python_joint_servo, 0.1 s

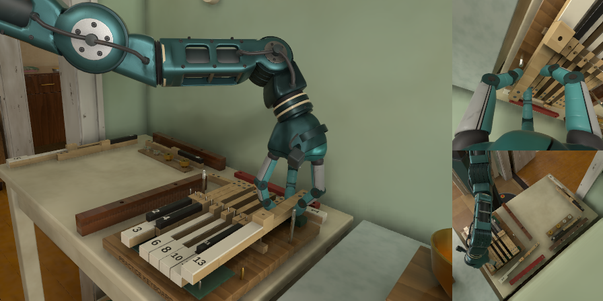R joints 72 63 30 -33 -70 -118, 221 -613 80, 4 -1 -100, 62 79 1, 37, tips 0 -18 154, 27 16 153, -27 16 153. Torso joints 673. Base. Camera -321 -524 358, 94 5 -33, 7 -100 6
arm.servo_j([1.262, 1.093, 0.523, -0.572, -1.222, -2.064])
arm.gripper.move(0.037)
arm.move_thumb(0.000, -0.018, 0.154)
arm.move_index(0.027, 0.016, 0.153)
arm.move_middle(-0.027, 0.016, 0.153)
torso.move(0.673)
base.move(0.000, 0.000, 0.000)

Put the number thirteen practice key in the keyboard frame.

arm.servo_j([1.261, 1.102, 0.479, -0.580, -1.193, -2.044])
arm.gripper.move(0.022)
arm.move_thumb(0.000, -0.002, 0.146)
arm.move_index(0.024, 0.015, 0.152)
arm.move_middle(-0.024, 0.015, 0.152)
